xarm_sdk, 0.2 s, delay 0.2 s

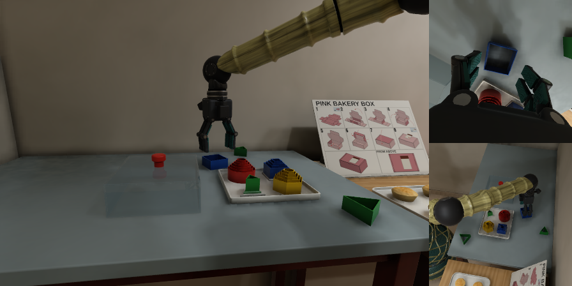R 869 -202 70, -1 -1 -100, 2 -100 1, 81. Camera 234 107 233, 88 -42 -21, -42 -91 1
arm.set_servo_cartesian([869.4, -201.6, 70.5, 179.3, 0.6, 1.3])
arm.set_gripper_position(614)

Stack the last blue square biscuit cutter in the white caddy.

arm.set_servo_cartesian([878.5, -196.3, 56.5, 179.5, 0.0, 3.1])
